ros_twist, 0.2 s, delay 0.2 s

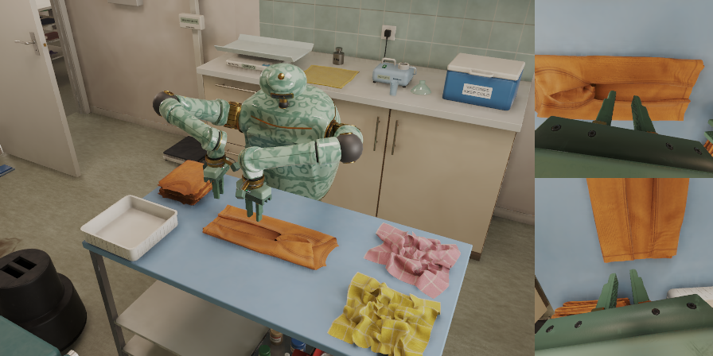R 483 -90 93, 0 0 -100, 99 14 0, 22. L 546 91 97, 0 0 -100, -19 -98 0, 28. Base. Camera 1611 726 1001, -75 -41 -52, -47 88 -2

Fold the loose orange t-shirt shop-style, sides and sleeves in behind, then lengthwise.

right_twist: {linear: {x: -0.004, y: 0.021, z: 0.001}, angular: {x: 0.00, y: 0.00, z: 0.00}}
right_gripper: {position: 0.022}
left_twist: {linear: {x: -0.001, y: -0.002, z: 0.000}, angular: {x: 0.00, y: 0.00, z: 0.00}}
left_gripper: {position: 0.028}
cmd_vel: {linear: {x: 0.002, y: -0.023}, angular: {z: 0.00}}
